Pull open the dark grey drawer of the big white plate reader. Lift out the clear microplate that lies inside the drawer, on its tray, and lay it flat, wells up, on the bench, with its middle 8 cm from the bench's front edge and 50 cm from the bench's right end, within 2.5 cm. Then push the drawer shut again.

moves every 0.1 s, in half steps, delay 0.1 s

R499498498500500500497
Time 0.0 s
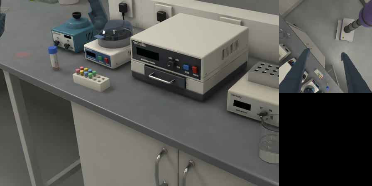C530 R448575448500600500400500491190e382415380

R506506506502504499500
R518518517506510499492
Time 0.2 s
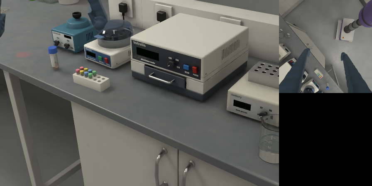C530 R448575448500600500400500492187e382415380

R531534533508516498500
R542548544512522496494
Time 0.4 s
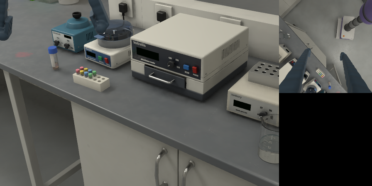C530 R450578451501600503400501497182e384416381

R548558551513528495500
R553560556517530493494
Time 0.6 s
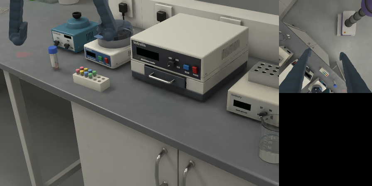C530 R455585457502600506400502506176e387419384

R556562558519530492500
R555564559519530492494
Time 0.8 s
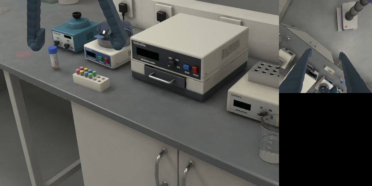C530 R461592463505599511402503518170e391424387

R555564561517532493500
R555564561517532493493
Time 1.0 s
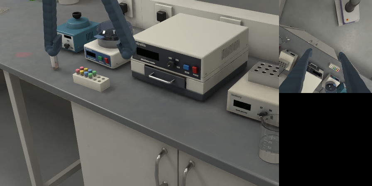C530 R467599469508598516404503529164e396428391

R555562561519530492500
R555560559520530491494
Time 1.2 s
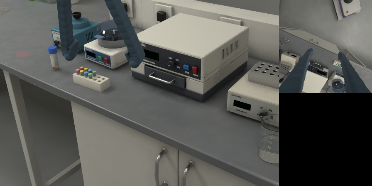C530 R473607476512597520409503541157e400434395

R555560561519532492500
R557558565519532492500
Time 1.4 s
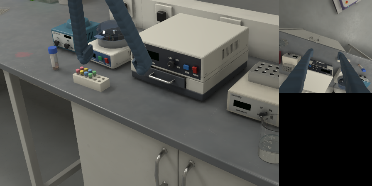C530 R479614483516596524414502551151e403439399

R559556568514524492500
R558552566508512494500
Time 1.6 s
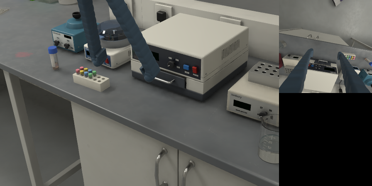C530 R485621490521594527421500561150e406446403

R557546565506504494500
R553542560
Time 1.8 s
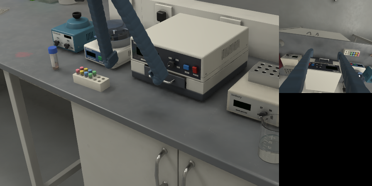C530 R492626497523594527423500563150e410454408

R544530552
R535522540504500498500
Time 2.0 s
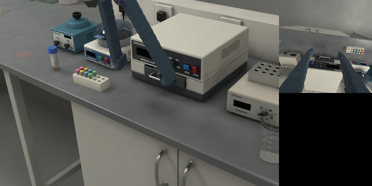C530 R497631504523593528423500564150e413462412

R522512524
hold
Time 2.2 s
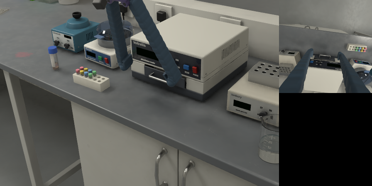C530 R501634508523593528423500564150e416468415

hold
hold
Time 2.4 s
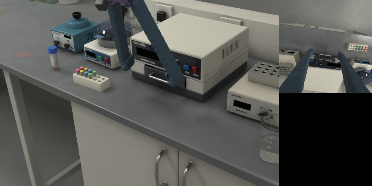C530 R501634508523593528423500564151e416470416

hold
hold
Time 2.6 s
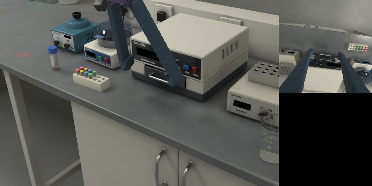C530 R501634508524593529423500564151e416469415

hold
R501492497
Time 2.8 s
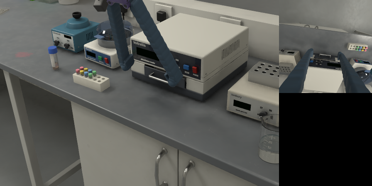C530 R501634508524593529423500564151e416469415

hold
hold
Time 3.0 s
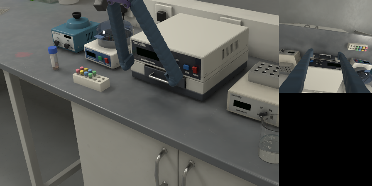C530 R501633508524593529423500564151e416469415

hold
R507510510500502500483
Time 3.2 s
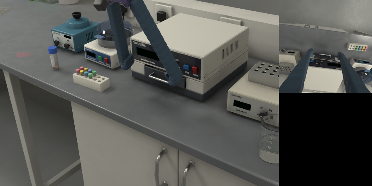C530 R501633508524593529423500564151e416469415

R515522519500502500464
R520532525
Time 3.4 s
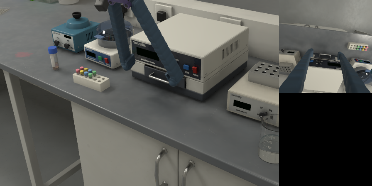C530 R502635509524593529423500564142e416470416

R520532525502502499478
R515530519
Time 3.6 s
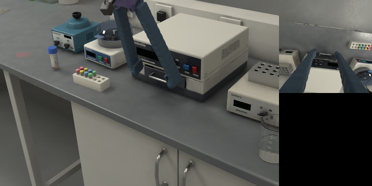C530 R504639512523593528424500564110e418476418

R512524514
R508514507
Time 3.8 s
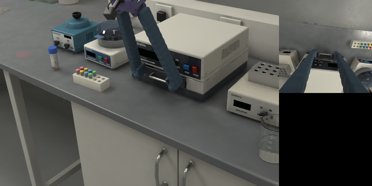C530 R506642514524593528424500565108e419481420

R503506501
hold
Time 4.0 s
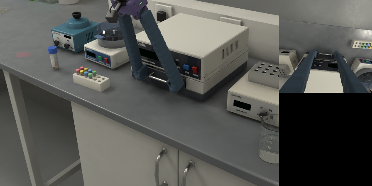C530 R507644515524593528424500565108e420483420

hold
hold
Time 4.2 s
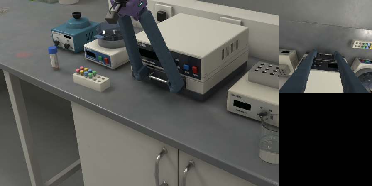C530 R507644515524593529424500565108e420483420

R500496500500500500462
hold
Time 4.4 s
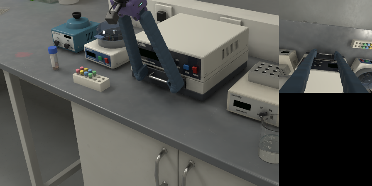C530 R507644515524593529424500565108e420483420

hold
hold
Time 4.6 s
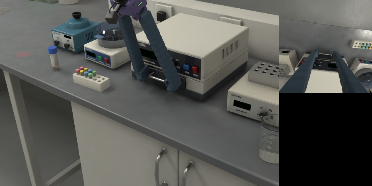C530 R507644515524593529424500565086e420483420

hold
hold
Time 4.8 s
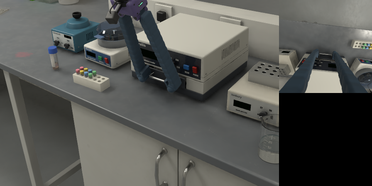C530 R507644515524593529424500565085e420483420

hold
hold
R490498490
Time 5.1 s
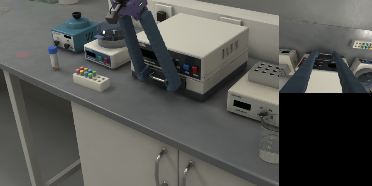C530 R507644515524593529424500565085e420483420

R479498477
R466498462
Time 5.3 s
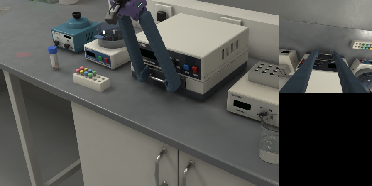C530 R506644514524592529423500564085e420482420

R458498452
R453498446
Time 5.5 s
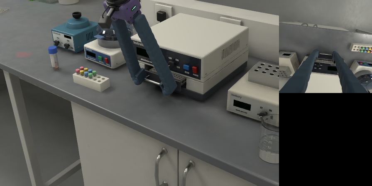C530 R502644509525592530423500564085e419477418

R447498440
R448498442
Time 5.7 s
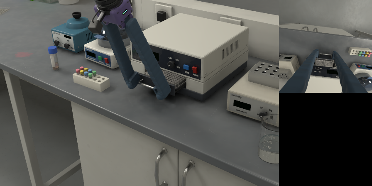C530 R497644503525592531423500564085e417472416

R454498448
R463498461
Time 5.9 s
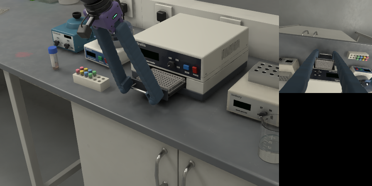C530 R492644497526592531424500564085e415466414

R473498471
R482498483
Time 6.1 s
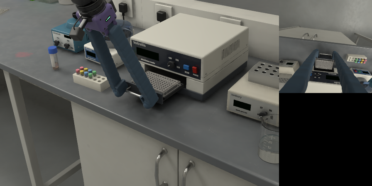C530 R489644493525592530424500564085e414463412

R488500491496502502526
hold
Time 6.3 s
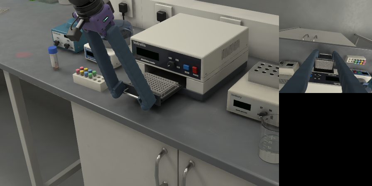C530 R487644491524592529424500564085e414461412

R497498499
R501496497500500500500
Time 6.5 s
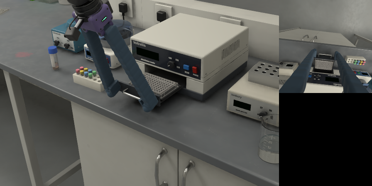C530 R486644492524593528424500565111e413461412

hold
hold
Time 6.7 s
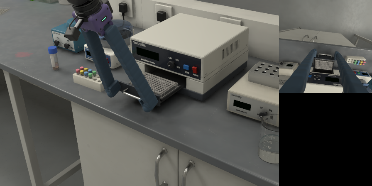C530 R486644491524593529424500565111e413461412

hold
hold
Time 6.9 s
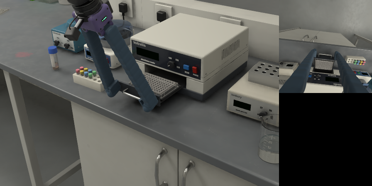C530 R487644491524593529424500565111e413461412

hold
R498476496500500500509
R498454496500500500520
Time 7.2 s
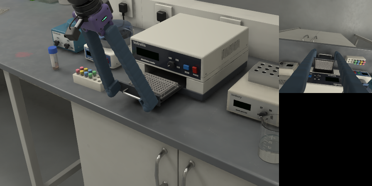C530 R487644491524593529424500565111e413461412

R504444503
R514452513500500500511
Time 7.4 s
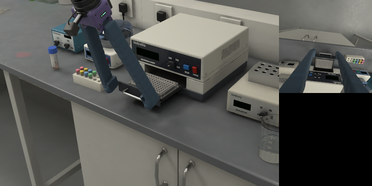C530 R486640491524593529424500565131e412458410

R530468534
R543482550500500500505
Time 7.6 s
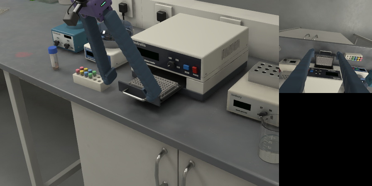C530 R488634492525593529424500565143e411456409

R553496560500500500500
R556508563
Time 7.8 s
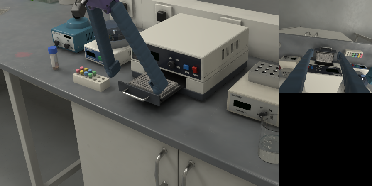C530 R492632498524593528424500565148e412459411

R547510554
R534508538
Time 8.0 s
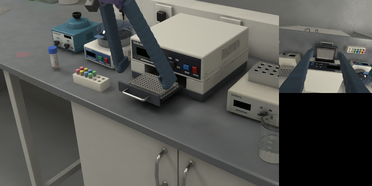C530 R498633505523593527424500565148e415466414

R519502519
hold
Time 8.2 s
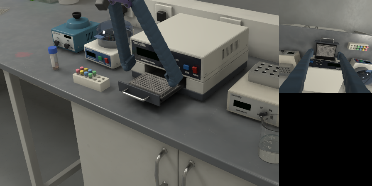C530 R502635509523593527424500565148e417472417

hold
hold
